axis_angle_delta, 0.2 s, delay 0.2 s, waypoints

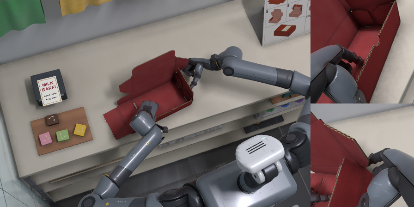R 551 -82 77, -33 81 -49, 91 13 -40, 66, tips 18 -8 122, 29 107 123, 6 44 75, -13 40 67. L 468 99 17, -9 -2 -100, -82 58 6, 66, tips 18 8 122, 29 -104 124, 6 -44 75, -13 -40 67. Base. Camera -21 435 1779, 29 -20 -94, -42 -91 6

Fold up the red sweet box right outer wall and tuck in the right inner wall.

right position: -0.2 0.1 -0.2; rotation: -0.15 0.93 -0.33 0.8; gripper: 6.6; thumb: 0.1 0.0 0.0; index: 0.0 -0.1 0.1; middle: 0.0 0.0 -0.1
left position: -0.8 0.6 -2.1; rotation: 0.59 0.81 -0.03 5.2; gripper: 5.1; thumb: 0.0 0.0 0.0; index: -0.3 2.6 0.4; middle: 0.0 0.0 0.0; ring: 0.0 0.1 0.0
base: 0.0 0.0 0.1
